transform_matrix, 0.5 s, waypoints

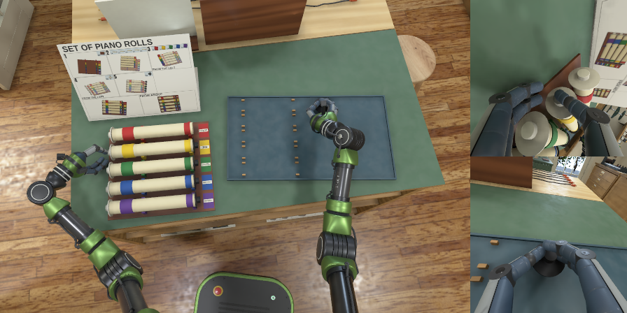R 881 -186 52, 86 -3 -51, 13 -95 28, 5, tips 0 -14 144, 12 0 143, -12 18 147. L 595 571 31, 53 -40 -74, 73 -24 65, 17, tips 0 18 146, 12 -17 146, -12 -16 147. Base. Camera 290 58 1194, 29 4 -95, 11 -99 0
right matrix: 0.497 0.134 0.857 0.881 0.310 -0.950 -0.030 -0.186 0.811 0.281 -0.514 0.052; gripper: 0.005; thumb: 0.000 -0.014 0.144; index: 0.012 0.000 0.143; middle: -0.012 0.018 0.147
left matrix: 0.436 0.727 0.531 0.595 0.884 -0.235 -0.405 0.571 -0.169 0.646 -0.745 0.031; gripper: 0.017; thumb: 0.000 0.018 0.146; index: 0.012 -0.017 0.146; middle: -0.012 -0.016 0.147
base: 0.000 0.000 0.000

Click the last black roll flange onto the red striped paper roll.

right matrix: 0.634 0.066 0.771 0.873 0.112 -0.994 -0.006 -0.116 0.765 0.090 -0.637 0.133; gripper: 0.000; thumb: 0.000 -0.013 0.144; index: 0.012 0.004 0.145; middle: -0.012 0.011 0.145
left matrix: 0.436 0.726 0.531 0.595 0.884 -0.235 -0.405 0.571 -0.169 0.646 -0.744 0.031
